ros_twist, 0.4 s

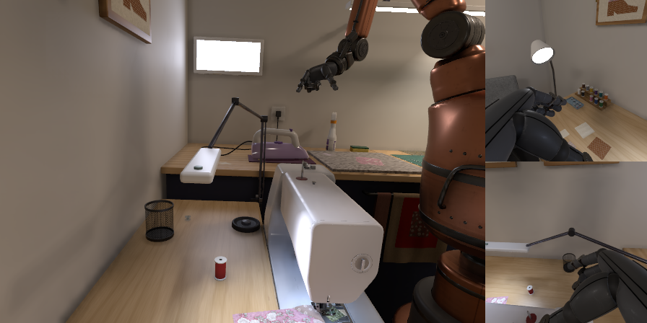R 245 -429 1204, 62 42 -67, 49 -87 -9, 60, tips 13 -10 103, 13 88 104, 5 36 64, -8 33 57. L 516 54 1216, 41 -61 -68, -87 -48 -9, 81, tips 13 10 103, 18 -89 104, 3 -89 105, -11 -90 102. Camera 972 -2 1171, -70 -68 -22, -70 71 4

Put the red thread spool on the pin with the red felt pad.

right_twist: {linear: {x: 0.155, y: 0.010, z: 0.019}, angular: {x: -0.11, y: 0.03, z: 0.27}}
right_gripper: {position: 0.031}
right_thumb: {thumb_x: 0.001, thumb_y: 0.054, thumb_z: 0.003}
right_index: {index_x: 0.000, index_y: -0.041, index_z: 0.003}
right_middle: {middle_x: 0.000, middle_y: 0.000, middle_z: 0.000}
right_ring: {ring_x: 0.000, ring_y: 0.000, ring_z: 0.000}
left_twist: {linear: {x: 0.000, y: 0.000, z: 0.000}, angular: {x: 0.00, y: 0.00, z: 0.00}}
left_gripper: {position: 0.081}
left_thumb: {thumb_x: 0.000, thumb_y: 0.000, thumb_z: 0.000}
left_index: {index_x: 0.000, index_y: 0.000, index_z: 0.000}
left_middle: {middle_x: 0.000, middle_y: 0.000, middle_z: 0.000}
left_ring: {ring_x: 0.000, ring_y: 0.000, ring_z: 0.000}
